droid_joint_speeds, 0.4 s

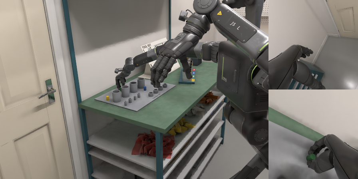R joints 86 58 -118 41 -99 41 -125, 529 -690 29, 0 0 -100, 56 -83 0, 14, tips 15 28 124, 24 57 126, 6 57 125, -10 40 66, -21 39 60. L joints 125 60 -80 111 86 -105 61, 407 290 422, 0 0 -100, -97 -25 0, 96, tips 15 12 123, 21 -106 124, 4 -106 125, -13 -107 122, -28 -104 102. Torso joints 336. Base. Camera 583 973 668, -8 -93 -37, -99 11 -5

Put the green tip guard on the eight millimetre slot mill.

[0.19, 0.05, -0.11, 0.11, 0.00, 0.08, 0.00, 1.00, 0.001, 0.016, -0.003, -0.003, -0.004, -0.003, 0.000, -0.009, -0.002, 0.000, 0.000, -0.012, 0.002, 0.000, -0.012, 0.00, 0.00, 0.00, 0.00, 0.00, 0.00, 0.00, 0.00, 0.000, 0.000, 0.000, 0.000, 0.000, 0.000, 0.000, 0.000, 0.000, 0.000, 0.000, 0.000, 0.000, 0.000, 0.000, 0.000, 0.000, 0.000, 0.000]
